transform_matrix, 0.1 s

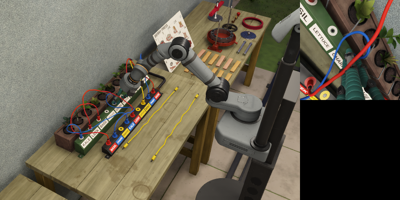R 739 153 99, 49 11 -87, 85 19 50, 19. Base. Camera -121 1398 1417, 35 -67 -66, -87 -49 3
matrix: -0.221 0.846 0.485 0.739 0.975 0.190 0.111 0.153 0.002 0.498 -0.867 0.099; gripper: 0.019
base: 0.000 0.000 0.000

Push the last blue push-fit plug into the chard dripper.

matrix: -0.220 0.850 0.478 0.736 0.976 0.190 0.110 0.152 0.003 0.491 -0.871 0.100; gripper: 0.029
